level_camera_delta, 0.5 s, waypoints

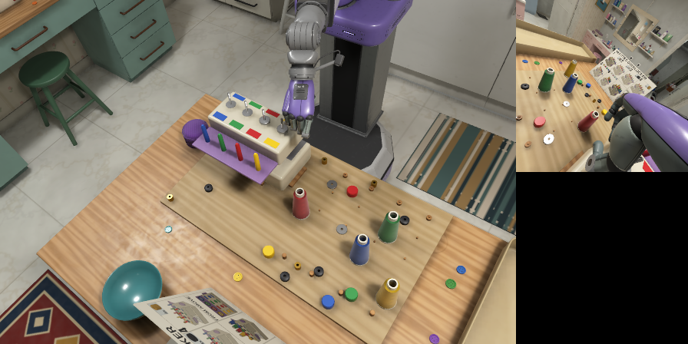R 36 814 696, 4 100 -7, -20 -6 -98, 20, tips 17 21 105, 17 75 105, 6 36 87, -8 31 78, -18 33 70. Base. Camera 1037, -9 81 58, 99 11 0

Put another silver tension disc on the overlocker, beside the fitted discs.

R565656467502545505499t500500500i500500500m500500500r500501499l500500500 B500500500
